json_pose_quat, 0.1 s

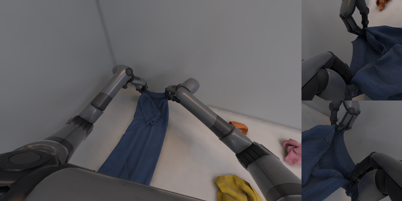R 621 -16 927, 9 -1 -100, 75 66 6, 0, tips 18 44 120, 25 61 125, 6 61 125, -13 54 121. L 647 186 928, 8 -3 -100, -47 88 -6, 0, tips 18 -45 121, 25 -60 125, 6 -59 125, -13 -52 121. Base. Head 11 49. Camera 127 16 1450, 65 13 -75, 20 -98 0
{"right": {"position": [0.621, -0.016, 0.927], "rotation": [0.042, 0.410, 0.911, 0.011], "gripper": 0.000, "thumb": [0.018, 0.044, 0.120], "index": [0.025, 0.061, 0.125], "middle": [0.006, 0.061, 0.125], "ring": [-0.013, 0.054, 0.121]}, "left": {"position": [0.647, 0.186, 0.928], "rotation": [0.035, -0.242, 0.969, -0.022], "gripper": 0.000, "thumb": [0.018, -0.045, 0.121], "index": [0.025, -0.060, 0.125], "middle": [0.006, -0.059, 0.125], "ring": [-0.013, -0.052, 0.121]}, "base": [0.000, 0.000, 0.000], "head": [0.200, 0.851]}

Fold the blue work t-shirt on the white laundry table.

{"right": {"thumb": [0.021, 0.070, 0.106], "index": [0.023, 0.040, 0.115], "middle": [0.006, 0.049, 0.120]}, "left": {"position": [0.647, 0.187, 0.927], "rotation": [0.035, -0.242, 0.969, -0.020], "thumb": [0.022, -0.072, 0.105], "index": [0.023, -0.036, 0.115], "middle": [0.006, -0.048, 0.119]}}
